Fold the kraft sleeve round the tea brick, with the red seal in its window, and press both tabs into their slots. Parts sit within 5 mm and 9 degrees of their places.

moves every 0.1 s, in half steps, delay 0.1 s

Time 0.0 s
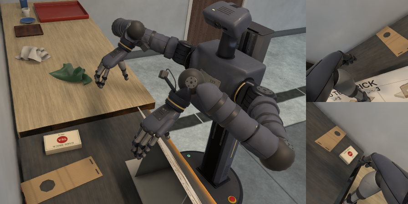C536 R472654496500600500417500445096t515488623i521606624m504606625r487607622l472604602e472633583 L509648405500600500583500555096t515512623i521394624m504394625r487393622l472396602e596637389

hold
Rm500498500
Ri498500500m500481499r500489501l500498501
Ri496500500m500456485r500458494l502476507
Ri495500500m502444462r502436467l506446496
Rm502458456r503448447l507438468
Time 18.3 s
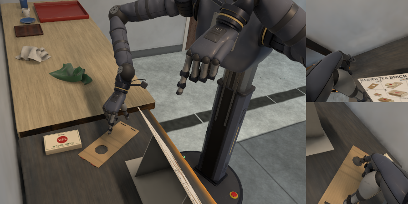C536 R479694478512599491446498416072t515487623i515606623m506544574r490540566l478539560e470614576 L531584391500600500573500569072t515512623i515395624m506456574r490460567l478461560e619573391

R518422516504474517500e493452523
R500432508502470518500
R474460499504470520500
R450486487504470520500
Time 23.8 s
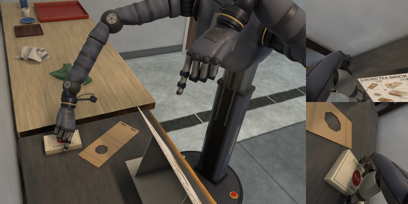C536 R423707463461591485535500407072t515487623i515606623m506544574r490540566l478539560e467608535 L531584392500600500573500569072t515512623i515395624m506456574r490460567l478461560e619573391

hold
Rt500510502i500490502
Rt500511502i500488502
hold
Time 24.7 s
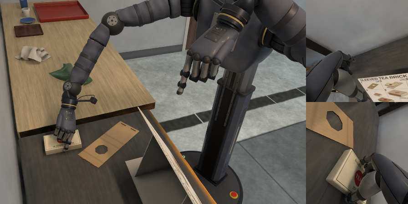C536 R424709463461591485536500407059t515496625i515596625m506544573r490540565l479539559e467609535 L531584392500600500573500569072t515512623i515395624m506456574r490460567l478461560e619573391

Rt501545497m500500497r500500497l501500498
Rt501543498i502457497m500500497r500500497l500500498
Rt501542498m500500497r500500497l500500498
Rt501541498i502458497m501500497l500500498 E498502
R500500500t502541498m501500497r500501497l500501498 E483519
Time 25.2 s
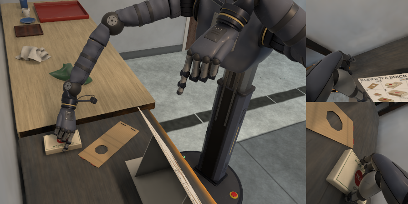C536 R423709463461591485535500406058t515497625i515596625m506544568r490540561l479540555e467609535 L531584392500600500573500569072t515512623i515395624m506456574r490460567l478461560e619573391

E458548
R500500500m500501497r500501498l500501498 E432578
E418593
E424586
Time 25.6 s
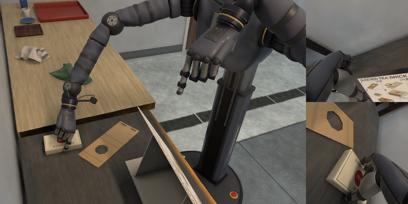C536 R424709463461591485536500407058t515497625i514596625m507544564r490541558l478541552e467609535 L531584391500600500573500569072t515512623i515395624m506456574r490460567l478461560e619573391

Rr500501499l500501499 E448559
hold
hold
Rt501541498r499501499
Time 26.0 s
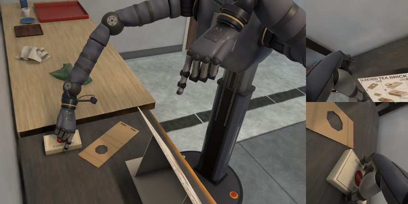C536 R424709463461591485536500407059t515497625i514596625m507545563r490541557l478542551e467609535 L531584392500600500573500569072t515512623i515395624m506456574r490460567l478461560e619573391

hold
hold
hold
R500476500
R504454501500504500500
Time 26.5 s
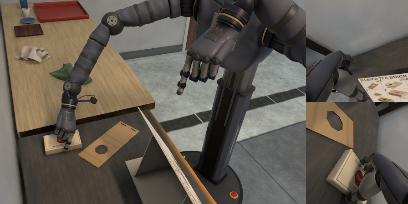C536 R424709463461591485536500407059t515497625i514596625m507545563r489542556l478542551e467609535 L531584392500600500573500569072t515512623i515395624m506456574r490460567l478461560e619573391

R521444507500512500500t501540499i503460498r500501500
R548452515500522500500
R567470520500530500500
R579492523500534500500
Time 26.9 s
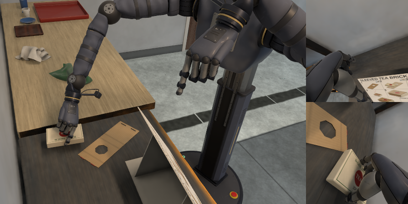C536 R426701464460591487530500405059t515497625i515596625m507545563r490543556l478542551e464598542 L531584391500600500573500569072t515512623i515395624m506456574r490460567l478461560e619573391

R582504525500536500500e502530559
R581504524500538500500
R579502523500538500500
R581504524500538500500
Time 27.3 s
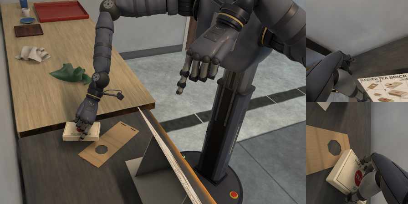C536 R445699470458591499501500400059t515497625i515596625m507545563r490543556l478542551e463602555 L531584392500600500573500569072t515512623i515395624m506456574r490460567l478461560e619573391

R580504524500536500500
R581504524502536501500
R578504525502538501500e510534482
R579504523500538500500e511534474
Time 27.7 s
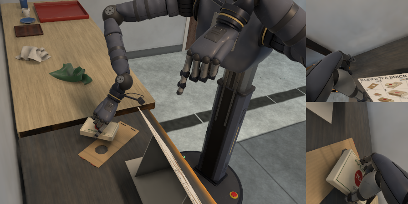C536 R462700476459591511474500404059t515497625i515596625m507545563r490543556l478542551e466611558 L531584392500600500573500569072t515512623i515395624m506456574r490460567l478461560e619573391

R573504522500534500500
R565504519502530501500
R549502516502524501500
R534502511502516501500
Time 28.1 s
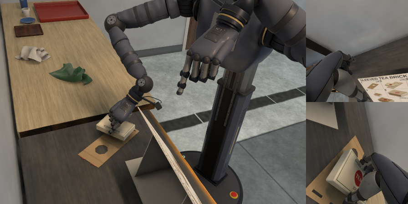C536 R478701481464591521450500413059t515497625i515596625m507545563r490543556l478542551e468618553 L531584391500600500573500569072t515512623i515395624m506456574r490460567l478461560e619573391

R519500506502508501500
hold
hold
R500500500500500500500
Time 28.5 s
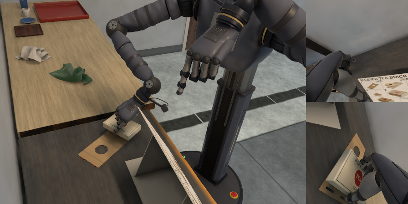C536 R482701483465591524443500418059t515497625i515596625m507545563r490543556l478542551e470621551 L531584391500600500573500569072t515512623i515395624m506456574r490460567l478461560e619573391

R500502500
R500518500
R499532502497500501500
R499532502e506512494
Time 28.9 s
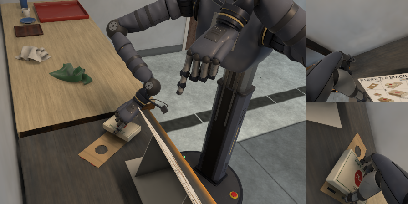C536 R482703483465591524443500418059t515497625i515596625m507545563r490543556l478542551e470622551 L531584392500600500573500569072t515512623i515395624m506456574r490460567l478461560e619573391

R499524502t501530501i501470500
Rt500510501i500490501
R502502501t500499500i500501500
Rt500498500i500502500
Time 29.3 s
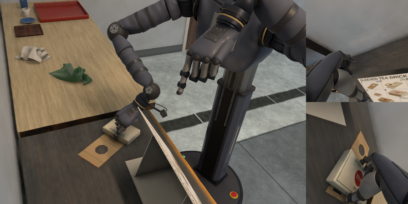C536 R482708483465591523443499418060t514496624i515597625m507545563r490543556l478542551e471624550 L531584391500600500573500569072t515512623i515395624m506456574r490460567l478461560e619573391

Rt500497500i500503500
Rt500497500i500503500
Rt501495499i500507499m500499505r500498503l501498503
R500502500t502496499i501506498m500498507r500497504l500499503
Rt502497499i500504498m500499509r500498507l501498505
Rl500499503
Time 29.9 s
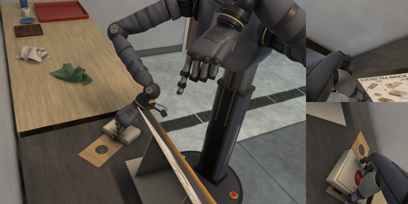C536 R482708483465591523443499418072t514488623i515606624m507543567r490541559l478541553e471624550 L531584392500600500573500569072t515512623i515395624m506456574r490460567l478461560e619573391

Rt501499500m499501504r500499503l500500502
Rt500501500i500502499r500500502l500500502
Rm500500502r500500502
hold
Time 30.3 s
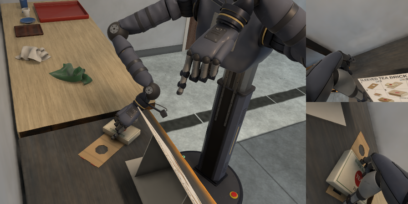C536 R482708483465591523443499418074t516486622i515605624m506544573r490540563l478540556e471625550 L531584391500600500573500569072t515512623i515395624m506456574r490460567l478461560e619573391

Rt500503501i501502499r500500502l501500502
R500496500t500512504i501493502r500500501l501499502 L499500504t500496501i500504501
R500480500t500530506i501473505m500500497r500500498l501500500 L491506522499502502500t500488501i500511501
R498460499t501542504i501460503l500500497 L481510546499504502500t500489501i500511501
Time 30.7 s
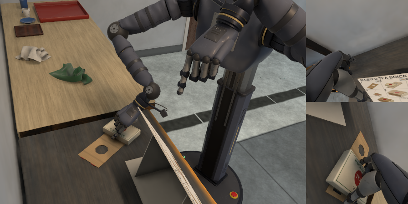C536 R482707483465591523443499418069t515489623i516602625m506543574r490540566l479539559e471624550 L531584392500600500573500569068t515510624i516397625m506456574r490460567l478461560e619573391

R491450489497500495500t501536503i501468502m500500497r500500497l501500497 L473516571499504504500t500487500i500514500
R479450474494500487500t501538501i501470500m500500497r500500497l501500498 L465520589499506504500t500488500i500513500
R462472454490500478500t501518498i501489498m500500497r500500497l501501498e485466506 L460524598499508504500t500487500i500513500
R450494440486500470500t501510498i501496498m500500497r500500497l500500498e487470500 L458524602499508504500t500486500i500513500
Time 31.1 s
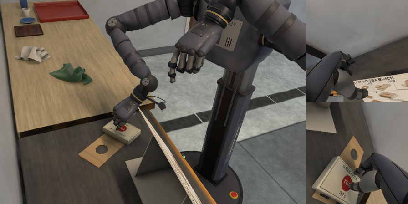C536 R480699480469593521443500418013t516525627i517564628m506543571r490540563l479539556e469620552 L526587405497600499575503566046t515496624i516413625m506456574r490460567l478461560e612574391

R455502443486500472500t499472498i498535498m500500505r500500504l500499504 L467520582499506504500t500488500i500512500
R478500470t499473496i498533498 L485510541t500490500i500510500
Rt499482489 Lt500492500i500504500
Rt500502482 L504498499500500500500t500498500i500503500
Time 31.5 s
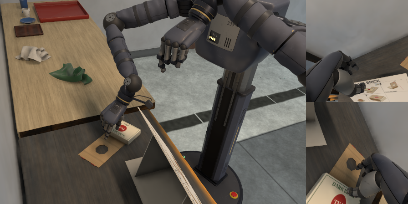C536 R473698469485598514443503418039t516510624i515585628m506543574r490540565l479539559e467615552 L519591422495600498578505563022t515480624i516429625m506456574r490460567l478461560e602573393

Rt501507485i500497489 Lt500497500i499502500
Rt500503492i501489482 Lt500497499i500505499r500499499l501500499
R497502501t500502497i501490484 Lt500499500i499500500
R500500500t500508497i500492497m500500499l500500499 Lt500495499i500504499
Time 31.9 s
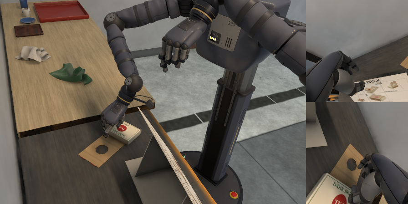C536 R473698469485598514443503418030t516516608i516579612m506544574r490540566l479539559e467615552 L519591422495600498578505563016t515475624i515432625m506457574r490460566l479461560e602573393

R499500496499500497500t500501499i500499498m499500500l500501500 L501506504t499500500i500499500
R490500484496500492500 L500524513499504502500t500501500i500499500
R478502472494500487500i500501496l500500501 L494544525498508506500i500498501
R467504460492500480500t500499500 L491566535498510508500
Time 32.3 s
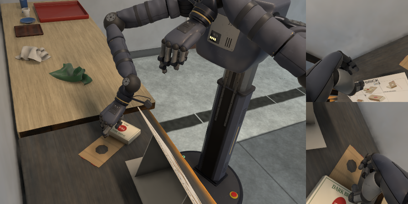C536 R472698467488599512443503418027t516518607i516576608m506543574r490540566l479539559e467615552 L519595423494600498579506561016t515475624i515431625m506457574r490459566l479461559e601575393

R459506451489500475500m501500500 L488580544496512507500
R455506443486500472500 L488588549495514509500
R454506441485500470500e499488464 L488592551496516511500
R452506440485500470500 L490594551497516510500
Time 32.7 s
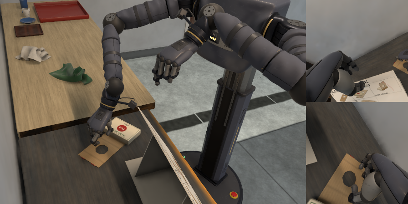C536 R464700456507600504445507417027t516518607i516577607m506544574r490540566l478539560e467615548 L516612433487599495584513553017t515476624i515431626m506457574r490459566l479461559e600584393

R453508443486502472500 L490592551497514510500e482552509
R464522455488502477500 L488592551497514510500e484554510
R474534470492500485500 L487592553497516510500e486560512
R487536487496500492500 L489592553496516511500e486564517
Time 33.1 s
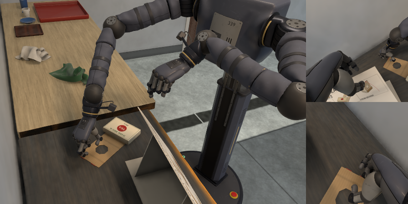C536 R456703445526597495446510417027t516518607i516577607m507544574r490540566l478539560e468614537 L513632444480598494588520543017t515476624i515431626m506457574r490459566l479461559e596596394

R497530497 L490592551496514511500e487568519
R502516501 L490592551497514510500e486566523
R502506501 L490594551495516509500e488564525
L488594551494516511500e491564529
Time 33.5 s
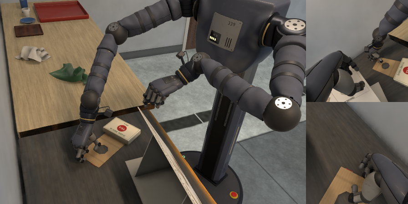C536 R455708443528596494446510416027t516518607i516577607m507544574r490540566l478539560e471619534 L510651455473596494590528533017t515476624i515431626m506457574r490459566l479461559e593610398

L488592551496514511500e492564531
L488592549496514511500e493562534
L490592549497516510500e497560535
L490592551497516510500e496558539
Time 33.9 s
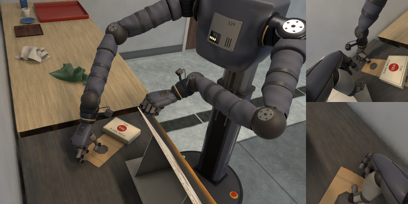C536 R455709444527596494446510416027t516518607i516577607m507544574r490540566l478539560e471619534 L507671466465593494591536521017t515476624i515431626m506457574r490459566l479461559e591623405

L488592551496514511500e495556542
L488592549496514511500e494554544
L490586545497514510500e495548542
L491574535498510508500e498540539
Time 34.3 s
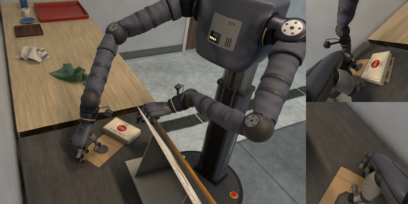C536 R455709444527596494446510416027t516518607i516577607m507544574r490540566l478539560e471619534 L504691477458590496590543510017t515476624i515431626m506457574r490459566l479461559e589635414

L494562525498508506500e500532534
L496548513
L499536504
L498528499
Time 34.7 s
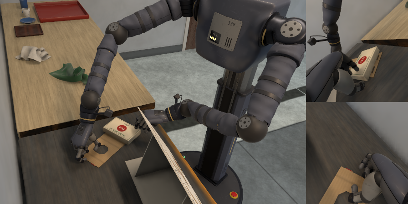C536 R455709444527596494446510416027t516518607i516577607m507544574r490540566l478539560e471619534 L503703481455589497589546505017t515476624i515431626m506457574r490459566l479461559e589642421

L500524500
L502518501
hold
hold
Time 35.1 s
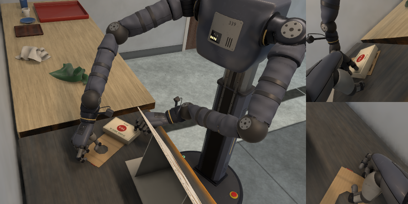C536 R456708444527596494446510416027t516518607i516577607m507544574r490540566l478539560e471619534 L503706482453588497588547505019t515476624i514427626m506456574r490459566l479461559e590644423

Li501505499
hold
Li501506499
R496502499 Li501507500
hold
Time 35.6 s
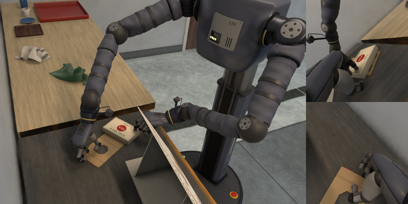C536 R455708444527596494446510416027t516518607i516577607m507544574r490540566l478539560e471619534 L503706482453588497588548505019t515476624i514427625m506456574r490459566l479461559e590645423

Li501508500
Li502508499
Li502509499
R498504499
R499514502 L501518498i501510498
R503524503
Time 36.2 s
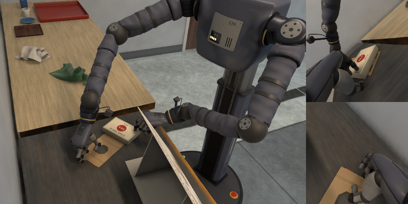C536 R455709443527596494446510416027t516518607i516577607m507544574r490540566l478539560e472619533 L502706482452588497588548505019t515476624i515428626m506457574r490459566l479461559e590645423

R503524505
R501520504 Li502511498
R501512504
R503504505
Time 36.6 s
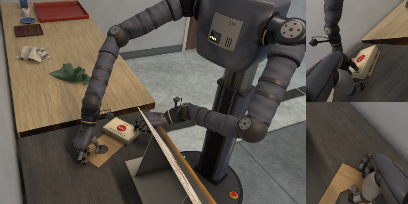C536 R456713445527596494446510416027t516518607i516577607m507544574r490540566l478539560e473622533 L502706482452588497588548505018t515476624i514429625m506457574r490459566l479461559e590645423

R503502509 Li502512498
R503502509
R502500507
R501500503505498497500 Li502513498
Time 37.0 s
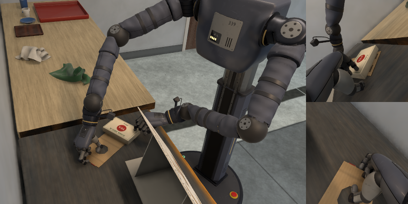C536 R457713446527596494446510416028t516518607i516577607m507544574r490540566l478539560e472622535 L502706482452588497588548505018t515476624i515429625m506457574r490459566l479461559e590645423

R497494501513496492500i500498500
R497488501516496488500i500497500
R498484499519494487500i500496500 Li502513498
R498482499519494487500 Li502514498
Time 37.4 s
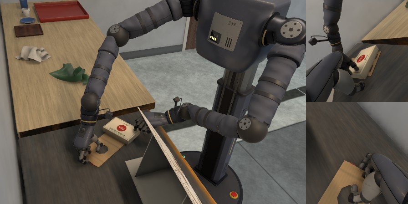C536 R457712447532595502448519416029t516518607i516579608m507544574r490540566l478539560e473621532 L502706482452588497588548505018t515476624i515429626m506457574r490459566l479461559e590645423

R500480500517494487500i501495499
R499478502517494487500i501494499
R501474503516494488500
R503472505513496492500i501493499
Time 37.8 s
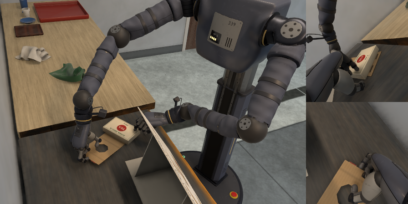C536 R457707447540590515454534418029t516518607i516579608m507544574r490540566l478539560e474619526 L502705482452588497587548505018t515476624i515430626m506457574r490459566l479461559e590645423

R506470508 Li502513497
R504472508t499497501i500495500
R497480497t499497502e494482498
R488490486497500501500t499494505i500500506
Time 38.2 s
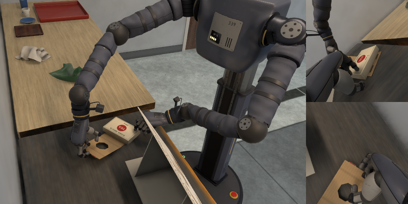C536 R458700448543588521457540419029t516517607i516578608m507544574r490540566l478539560e472616526 L502705482452588497587548505018t515476624i515431626m506457574r490459566l479461559e590645423

R485498482492502504500i499504507
R487508489489504507500t500497503i499506505
R492518499489504509500t500496507i500508506 Li501513496
R498522508489504507500t500496507i500508507
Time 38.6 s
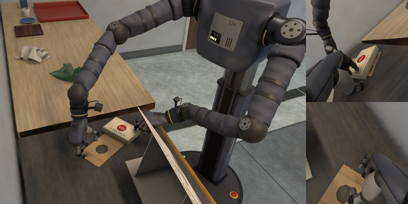C536 R455699445540590516455535418035t515511612i515580615m507544574r490540566l478539560e472615525 L502705482452588497587548505018t515476624i516430626m506457574r490459566l479461559e590645423

R501522509490504505500t500494510i500505508
R504518508492502506500i500503505 Li502514497
hold
R500504500
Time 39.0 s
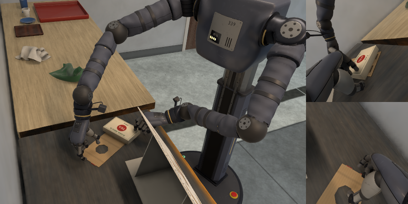C536 R455703447536593509452527417046t515505622i515588623m507544574r490540566l478539560e471617531 L502706482452588497588548505018t515476624i515430625m506456574r490459566l479461559e590645423

hold
Rt500499500
R499506497497502501500t500502497i500495493
R498516493492504506500t501508490i501488483
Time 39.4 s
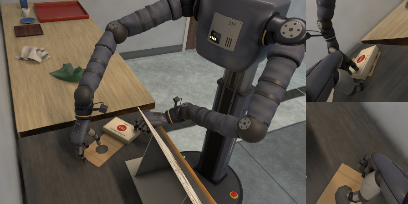C536 R456704447536593509451526417046t515505623i515589624m507544574r490540566l478539560e471617531 L502706482452588497588548505018t515476624i515430625m506456574r490459566l479461559e590645423

R499524491486506510500t501511484
R499528489481506513500t501509486i500498492
R499524489482504511500t500503493i500499498 Li502514498
R500516494t499499501i501498499
